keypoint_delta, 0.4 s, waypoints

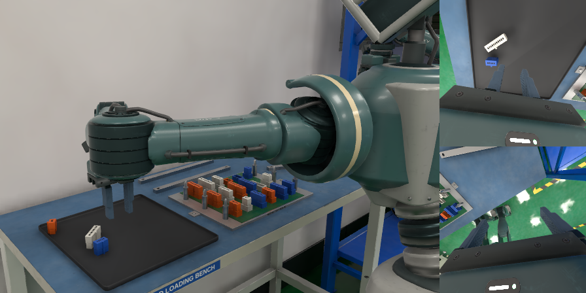R 476 212 1255, 0 100 0, 90 0 43, 110. L -216 398 837, 0 100 1, 76 -1 65, 35. Base. Camera 483, 0 29 96, 100 -1 0

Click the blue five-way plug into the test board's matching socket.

R500500500500501500500500500 L467516458492501504505500491
